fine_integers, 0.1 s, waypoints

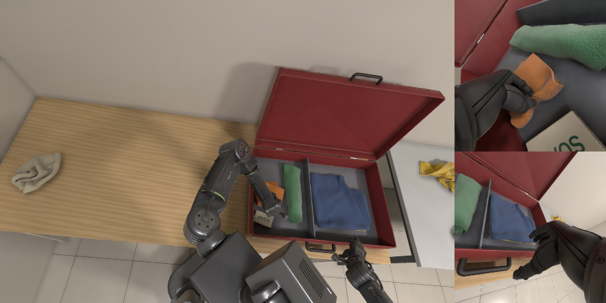R 484 -209 988, 10 2 -99, 98 16 11, 71, tips 13 -2 105, 18 81 105, 3 81 105, -11 81 102, -23 82 89. L 440 124 816, -12 -6 -99, -89 -44 14, 1, tips 12 -35 103, 16 -49 106, 4 -49 105, -10 -42 101, -23 -44 91. Base. Camera -13 129 1965, 38 26 -89, 74 -66 12
48389,-20859,98769,19933,23357,1238,7050,1253,-235,10490,1769,8067,10528,340,8083,10530,-1084,8135,10226,-2298,8210,8884,43970,12435,81605,25637,-16000,-1069,125,1228,-3504,10347,1632,-4923,10580,388,-4853,10548,-1011,-4169,10089,-2328,-4374,9148,0,0,0

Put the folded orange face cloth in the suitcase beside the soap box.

48404,-20837,98759,19930,23357,1222,7022,1268,-235,10493,1768,8062,10463,339,8152,10529,-1088,8069,10230,-2305,8204,8888,43970,12435,81405,25771,-15770,-1071,0,1428,-4404,9847,1732,-4323,10280,388,-4853,10347,-1011,-4969,10188,-2428,-5074,9248,39,-40,-1
